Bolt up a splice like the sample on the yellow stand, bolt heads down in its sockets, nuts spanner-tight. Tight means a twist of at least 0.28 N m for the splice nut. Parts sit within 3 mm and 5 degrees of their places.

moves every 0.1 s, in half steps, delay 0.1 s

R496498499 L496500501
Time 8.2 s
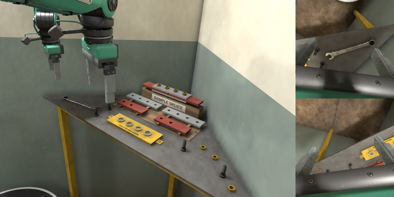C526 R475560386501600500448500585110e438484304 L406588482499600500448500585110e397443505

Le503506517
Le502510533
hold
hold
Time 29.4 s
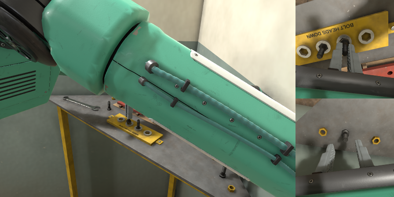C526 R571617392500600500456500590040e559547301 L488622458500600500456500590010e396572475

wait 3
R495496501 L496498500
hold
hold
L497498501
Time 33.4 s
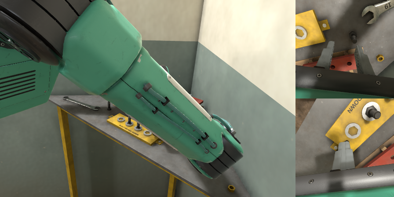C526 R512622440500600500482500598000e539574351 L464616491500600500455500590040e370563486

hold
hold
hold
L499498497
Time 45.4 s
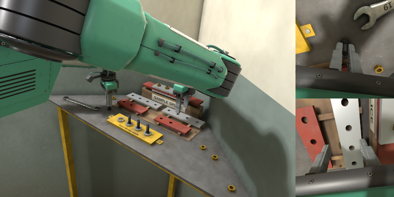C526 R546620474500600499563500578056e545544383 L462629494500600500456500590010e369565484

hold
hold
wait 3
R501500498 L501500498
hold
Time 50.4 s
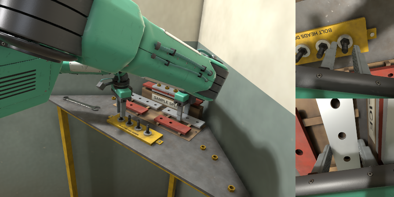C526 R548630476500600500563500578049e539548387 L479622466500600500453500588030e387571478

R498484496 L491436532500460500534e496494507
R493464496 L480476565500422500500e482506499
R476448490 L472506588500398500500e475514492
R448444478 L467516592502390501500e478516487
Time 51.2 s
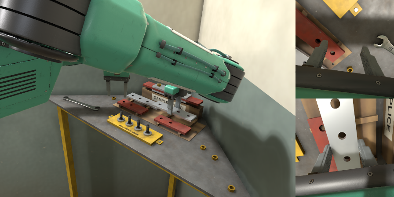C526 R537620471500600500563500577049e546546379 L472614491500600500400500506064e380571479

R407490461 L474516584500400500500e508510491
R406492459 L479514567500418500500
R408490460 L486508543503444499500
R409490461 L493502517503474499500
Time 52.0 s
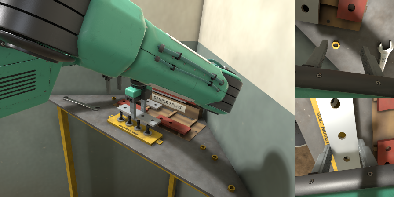C526 R497618456500600500563500577049e545552377 L465620515500600500438500422064e380573478

hold
hold
hold
hold
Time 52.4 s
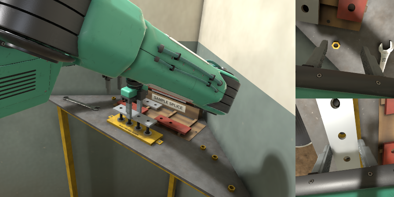C526 R494618455500600500563500578049e544552377 L465620515500600500438500422064e380573478

hold
hold
L499496497
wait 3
R498500496
R498506496
R498510496
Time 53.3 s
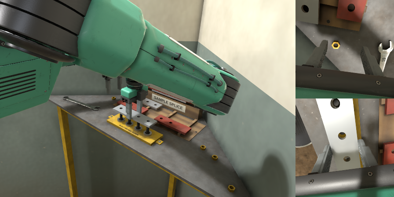C526 R494619455500600500563500578049e544552377 L465619515500600500437500422064e380573478

R499512497
R499514497
R499518497
R499518497
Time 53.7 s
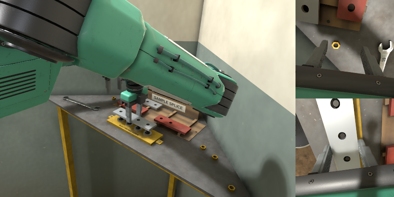C526 R494623455500600500563500577049e543554377 L465619515500600500437500422064e380573478

R499518497
R501518498
R499518497
R499512497
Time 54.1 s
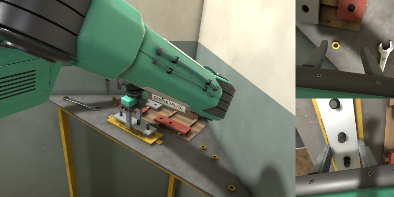C526 R494628455500600500563500578049e542556376 L465619515500600500437500422064e380573478

R499506497
hold
hold
R499494497
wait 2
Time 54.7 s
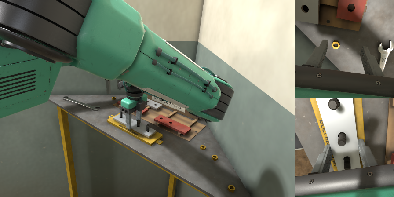C526 R494630455500600500563500578049e541557376 L465620515500600500437500422064e380573478

hold
R501498498500500500514
hold
R499498497
hold
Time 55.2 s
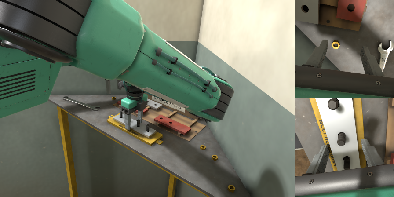C526 R494630455500600500563500578063e541557376 L465619515500600500437500422064e380573478

R499498497
R499482497
R499462497
R515446495 L513496487
R535442488 L532496473e527496502
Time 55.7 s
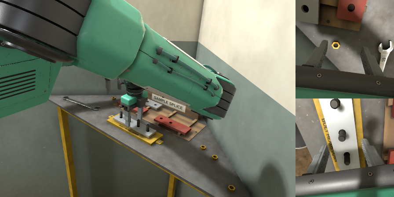C526 R494625455500600500563500578063e542555377 L466619514500600500438500422064e380573478

R567460481 L553496457e540488507
R589486476 L566498446
R600500473 L571498439
R600504473 L571496439
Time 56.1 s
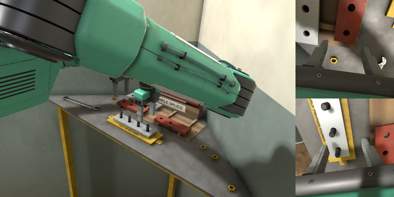C526 R509618451500600500563500578063e550550370 L477620505500600500437500422064e387572478

R600504473 L560496449
R599502475 L547496460e544486500
R585502478 L529496475e526484506
R566502483501498498500
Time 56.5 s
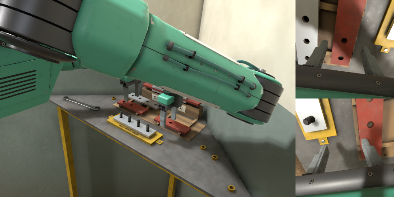C526 R531619445499600500563500578063e557546359 L490619495500600500437500422064e397571476

R538500490
R512498495 L496498500
R499498497
hold
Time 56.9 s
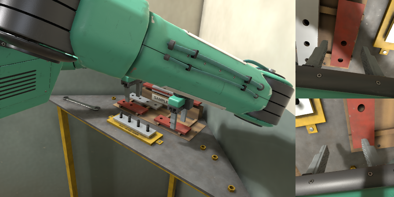C526 R538619443500600500562500578063e559544355 L490619495500600500437500422064e398570476

hold
R498498499
hold
R497498501 L497500501
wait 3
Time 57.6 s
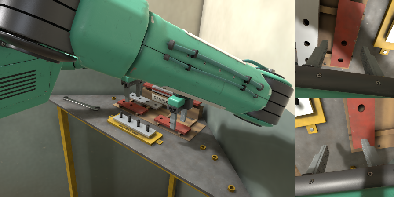C526 R538620443500600500562500578063e559544355 L490619495500600500437500422064e398570476

L498510499
L498524499
L498536499
L498540499
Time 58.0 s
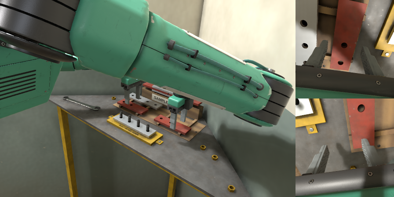C526 R538620443500600500562500578063e559544355 L490622495500600500437500422064e398571475

L498536499
L498526499
L497512498
hold
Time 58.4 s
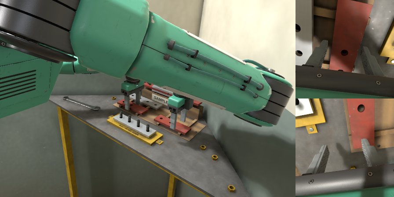C526 R538620443500600500562500578063e559544355 L490630495500600500437500422064e399572474

L498498499
L498498499500500500476
hold
hold
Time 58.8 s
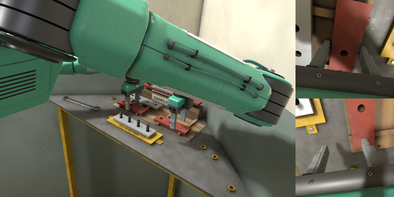C526 R538620443500600500562500578063e559544355 L490630495500600500437500422050e398573474

hold
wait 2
L498476496500492500500
L495452492500478500500
L494440483502444501500
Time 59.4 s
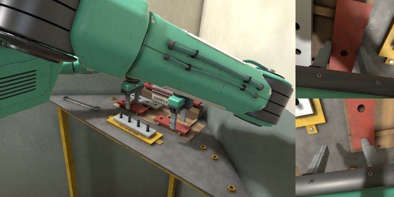C526 R538620444500600500562500578063e559544355 L490628494500600500441500419050e398573474

R497498498 L488444470502412501500e493502500
L485458463500396500500e485496510
L483474467500392500500e484494511
L484486468500392500500e487496506
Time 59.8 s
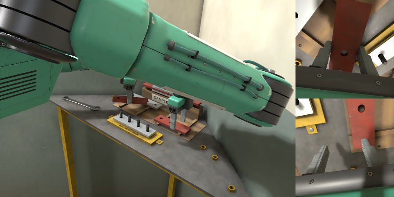C526 R538620443500600500562500578063e559545355 L487619489500600500502500400050e395573475

L485492466500394500500e486498504
L484492465502392501500e488502500
L485494463502392501500e490506497
L485496463500392500500e488504500
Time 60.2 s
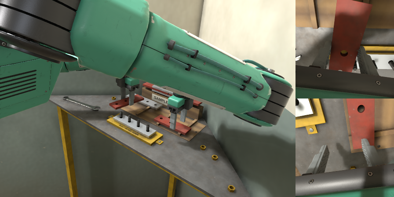C526 R538620444500600500562500578063e559545355 L484618482500600500574500433050e392573475

L485496466500392500500e487496506
L484494468500392500500e490496506
L485494466500392500500e491502499
L485494463500394500500e491506495
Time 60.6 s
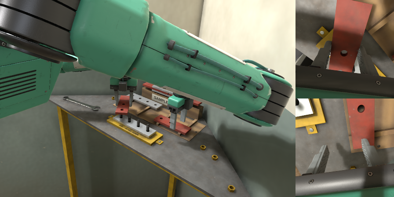C526 R538620444500600500562500578063e559545355 L481618474500600500600500507050e388574476

L484494465502396501500e493502500
L485496470502410501500e494506494
L490496478500430500500e497516485
L495494488500460500500e502512485
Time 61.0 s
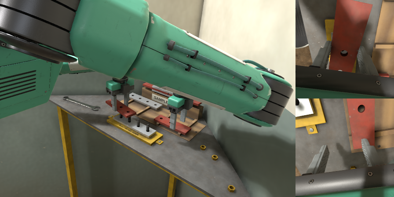C526 R538620444500600500562500578063e559545355 L478618468500600500571500570050e386575474

Le503504495
L499494497
hold
hold
hold
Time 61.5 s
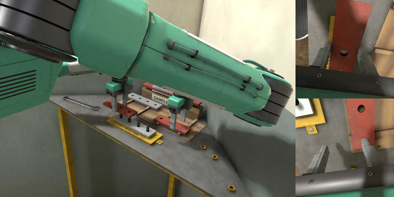C526 R538620444500600500562500578063e559545355 L478618467500600500563500578050e386577472

R495496516 L498500499
R491496534 L498506499
R487496550 L497510501
R486498559 L497510501
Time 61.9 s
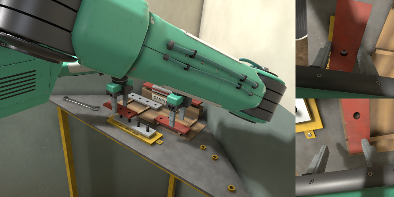C526 R537620448500600500562500578063e558545358 L478619467500600500563500578050e386577472

R486496555 L497514498
R489496542 L498520496
R492496521500502500500 L499522497
L499522497
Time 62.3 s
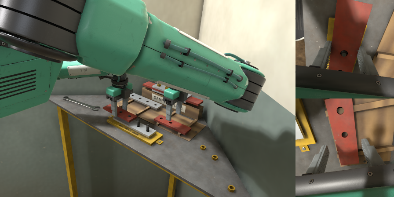C526 R535619459500600500562500578063e553545369 L478624467500600500563500578050e385578471

R499498497 L499514497
L499504497
hold
L497496501500498500500
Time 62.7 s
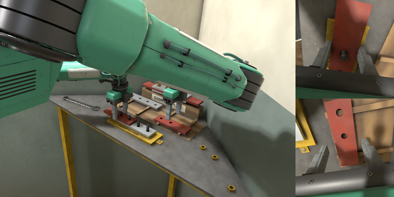C526 R535619460500600500563500578063e552545370 L478627467500600500563500578050e385579470

hold
L498496499
R499500497 L499500497500500500514
R499510497
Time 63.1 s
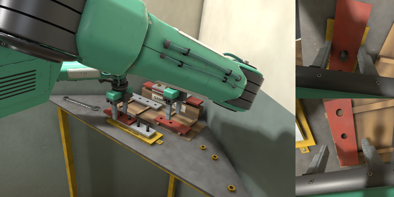C526 R535619460500600500563500578063e552545370 L478627467500600500562500578054e385579470

R499524497 L497496498
R498536499 L498476499
R498540499 L501454503500500500492
R498534499 L509444519
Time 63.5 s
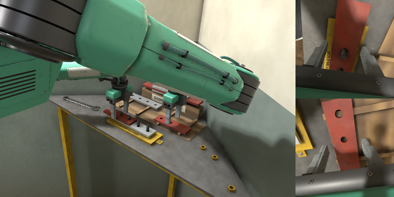C526 R535626459500600500563500578063e551547370 L478624467500600500562500578064e385579471

R499526497 L521448540
R499514497 L535468567
R500502500500500500476 L545494585
R500496500 L550506592
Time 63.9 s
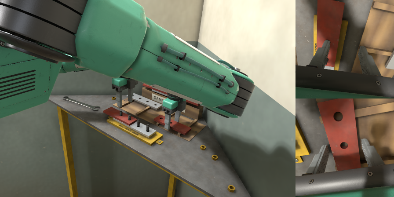C526 R535631459500600500563500578063e549550371 L484616478500600500562500578056e390574475

L551508595
L549506594
L548506591
L540504577
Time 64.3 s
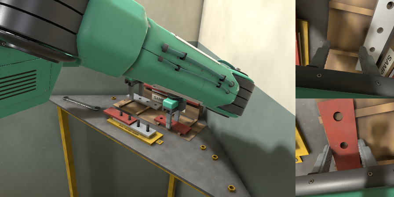C526 R535631460500600500563500578049e549550371 L495618498500600499562501578056e402567478

L530504559
L516502532
hold
hold
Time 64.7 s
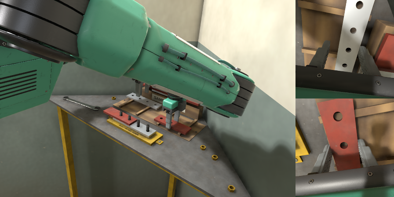C526 R535631460500600500563500578049e549550371 L501619509500600499562501578056e413560479

hold
L498498499
L498498499500502500500
hold
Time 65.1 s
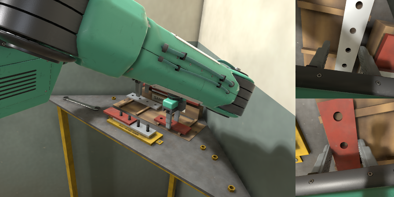C526 R535631459500600500563500578049e549550371 L501619509500600500562500578056e412560479

hold
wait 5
R498478496
R492458493
R480440486
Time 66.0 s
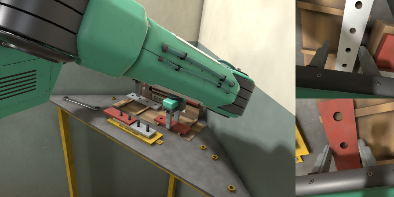C526 R535630459500600499563501578049e550549371 L501619509500600500563500578056e412560479

R462434473
R444450460
R433474451
R428492446
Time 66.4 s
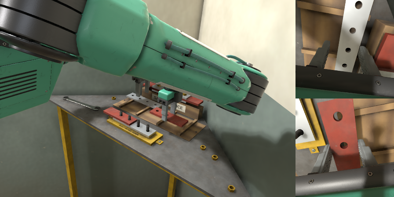C526 R528618454500600500563500578049e554546366 L501619509500600500563500578056e412560479

R430494449
R438494456500500500500
R451496464
R473496479
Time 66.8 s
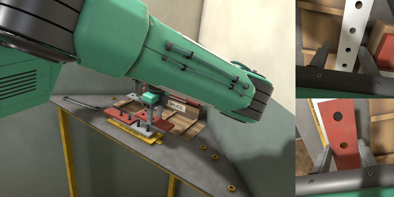C526 R515618445500600500563500578049e555548362 L501619509500600500563500578056e412560479

hold
hold
hold
hold
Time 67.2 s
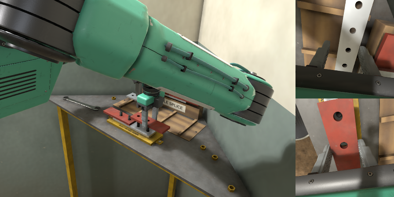C526 R510618442500600500563500578049e555549361 L501619509500600500563500578056e413560479

R497498498 L501508503
R497504498 L505522508
R499510497 L507534509
R499512497 L508538507
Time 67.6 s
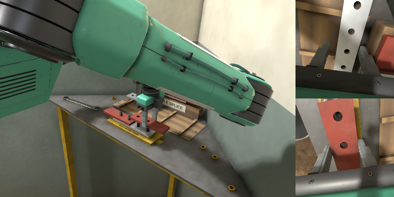C526 R510619442500600500563500578049e554549361 L502621510500600500563500578056e414560478

R498516499 L502536504
R497520498 L500526500
R497522498 L497512498
R498520499 L497502498501500498484
